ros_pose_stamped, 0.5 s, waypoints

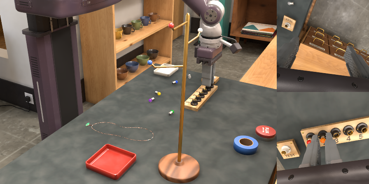R 610 -77 45, 3 0 -100, -2 -100 0, 15. L 528 150 202, 0 -1 -100, -28 96 -1, 94. Camera 945 -1073 526, -46 76 -45, 86 51 -1
right_pose: {position: {x: 0.6100, y: -0.0775, z: 0.0454}, orientation: {x: -1.000, y: 0.012, z: -0.013, w: 0.002}}
right_gripper: {position: 0.0148}
left_pose: {position: {x: 0.5282, y: 0.1501, z: 0.2020}, orientation: {x: 0.140, y: -0.990, z: 0.005, w: 0.000}}
left_gripper: {position: 0.0940}

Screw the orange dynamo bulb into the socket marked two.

right_pose: {position: {x: 0.6103, y: -0.0776, z: 0.0454}, orientation: {x: -1.000, y: 0.014, z: -0.015, w: 0.004}}
right_gripper: {position: 0.0118}
left_pose: {position: {x: 0.5283, y: 0.1501, z: 0.2020}, orientation: {x: 0.140, y: -0.990, z: 0.005, w: 0.000}}
